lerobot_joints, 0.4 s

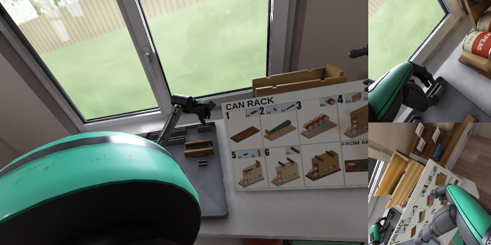R joints 119 -12 -85 30 116 -75 84, 619 216 341, -39 79 -47, 65 -12 -75, 96, tips 15 -12 123, 21 106 124, 4 106 125, -13 107 122, -28 104 102. L joints 6 38 43 102 30 -71 9, 453 639 102, 11 13 -99, -81 -57 -16, 23, tips 15 -28 124, 24 -66 125, 7 -66 126, -10 -40 66, -22 -39 60. Torso joints 130. Base. Head 63 27. Camera 167 82 521, 26 80 -54, 86 -45 -25
{"right_j1.pos": 118.9, "right_j2.pos": -12.2, "right_j3.pos": -84.8, "right_j4.pos": 29.6, "right_j5.pos": 115.7, "right_j6.pos": -75.2, "right_j7.pos": 84.5, "right_grip.pos": 100, "right_thumb_x.pos": 15.0, "right_thumb_y.pos": -12.1, "right_thumb_z.pos": 123.1, "right_index_x.pos": 21.1, "right_index_y.pos": 105.7, "right_index_z.pos": 124.2, "right_middle_x.pos": 4.0, "right_middle_y.pos": 106.3, "right_middle_z.pos": 125.3, "right_ring_x.pos": -12.5, "right_ring_y.pos": 106.7, "right_ring_z.pos": 121.6, "right_little_x.pos": -28.1, "right_little_y.pos": 104.4, "right_little_z.pos": 102.2, "left_j1.pos": 6.1, "left_j2.pos": 38.4, "left_j3.pos": 42.7, "left_j4.pos": 102.2, "left_j5.pos": 29.9, "left_j6.pos": -70.7, "left_j7.pos": 8.5, "left_grip.pos": 24, "left_thumb_x.pos": 14.7, "left_thumb_y.pos": -27.7, "left_thumb_z.pos": 123.9, "left_index_x.pos": 24.1, "left_index_y.pos": -66.1, "left_index_z.pos": 125.0, "left_middle_x.pos": 6.5, "left_middle_y.pos": -66.1, "left_middle_z.pos": 125.7, "left_ring_x.pos": -10.1, "left_ring_y.pos": -40.2, "left_ring_z.pos": 66.3, "left_little_x.pos": -21.7, "left_little_y.pos": -38.7, "left_little_z.pos": 60.0, "t1.pos": 129.7, "forward.pos": 0.0, "left.pos": 0.0, "turn_left.pos": 0.0, "pan.pos": 63.4, "tilt.pos": 26.5}

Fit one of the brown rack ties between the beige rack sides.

{"right_j1.pos": 118.9, "right_j2.pos": -12.2, "right_j3.pos": -84.8, "right_j4.pos": 29.6, "right_j5.pos": 115.7, "right_j6.pos": -75.2, "right_j7.pos": 84.5, "right_grip.pos": 100, "right_thumb_x.pos": 14.9, "right_thumb_y.pos": -12.0, "right_thumb_z.pos": 123.1, "right_index_x.pos": 21.1, "right_index_y.pos": 105.6, "right_index_z.pos": 124.2, "right_middle_x.pos": 3.9, "right_middle_y.pos": 106.3, "right_middle_z.pos": 125.3, "right_ring_x.pos": -12.6, "right_ring_y.pos": 106.7, "right_ring_z.pos": 121.6, "right_little_x.pos": -28.1, "right_little_y.pos": 104.3, "right_little_z.pos": 102.2, "left_j1.pos": 4.0, "left_j2.pos": 38.7, "left_j3.pos": 38.0, "left_j4.pos": 108.5, "left_j5.pos": 13.7, "left_j6.pos": -84.2, "left_j7.pos": 21.7, "left_grip.pos": 24, "left_thumb_x.pos": 14.6, "left_thumb_y.pos": -27.7, "left_thumb_z.pos": 123.9, "left_index_x.pos": 24.0, "left_index_y.pos": -65.4, "left_index_z.pos": 125.3, "left_middle_x.pos": 6.5, "left_middle_y.pos": -66.0, "left_middle_z.pos": 125.2, "left_ring_x.pos": -10.1, "left_ring_y.pos": -40.2, "left_ring_z.pos": 66.3, "left_little_x.pos": -21.5, "left_little_y.pos": -38.8, "left_little_z.pos": 60.1, "t1.pos": 129.7, "forward.pos": 0.1, "left.pos": 0.0, "turn_left.pos": 0.0, "pan.pos": 63.4, "tilt.pos": 26.5}
